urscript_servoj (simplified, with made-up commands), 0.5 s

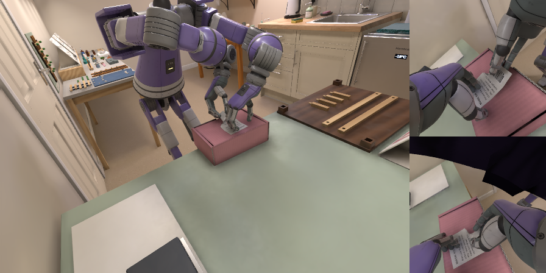R joints 121 4 -118 107 81 -97 -99, 436 -47 896, 73 -20 -65, -61 -62 -49, 17, tips 15 31 124, 21 62 125, 4 65 125, -13 62 122. L joints 93 16 -71 71 93 -76 -60, 515 -35 879, 2 6 -100, 30 95 6, 48, tips 15 -16 124, 21 -78 126, 4 -79 126, -12 -78 121. Torso joints 425. Base. Camera 949 -505 1261, -68 48 -56, 64 75 -14
right: servoj([2.1142, 0.0654, -2.0510, 1.8588, 1.4156, -1.6989, -1.7231])
right: rq_move(210)
right: set_thumb([0.015, 0.031, 0.124])
right: set_index([0.021, 0.062, 0.125])
right: set_middle([0.004, 0.065, 0.125])
right: set_ring([-0.013, 0.062, 0.122])
left: servoj([1.6258, 0.2827, -1.2411, 1.2384, 1.6300, -1.3194, -1.0471])
left: rq_move(127)
left: set_thumb([0.015, -0.016, 0.124])
left: set_index([0.021, -0.078, 0.126])
left: set_middle([0.004, -0.079, 0.126])
left: set_ring([-0.012, -0.078, 0.121])
set_torso([0.425])
set_base([0.000, 0.000, 0.0000])

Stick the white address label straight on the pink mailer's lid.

right: servoj([2.1089, 0.0626, -2.0445, 1.8361, 1.4317, -1.7058, -1.7102])
right: rq_move(209)
right: set_index([0.022, 0.063, 0.125])
right: set_middle([0.004, 0.064, 0.125])
left: servoj([1.6345, 0.2827, -1.2375, 1.2468, 1.6309, -1.3280, -1.0342])
left: rq_move(129)
left: set_index([0.021, -0.078, 0.125])
left: set_middle([0.004, -0.078, 0.126])
